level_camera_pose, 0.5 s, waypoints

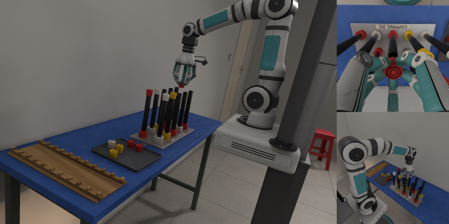R 101 172 1246, 0 100 0, -99 0 -15, 25, tips 0 -19 145, 20 -7 145, 12 17 146, -12 17 146, -18 -6 145. Base. Camera 475, 4 26 96, 99 -17 0
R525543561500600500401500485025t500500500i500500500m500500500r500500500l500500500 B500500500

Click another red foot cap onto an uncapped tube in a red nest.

R525550562500600500401500485010t500528481i462513467m478465467r523467467l536512470
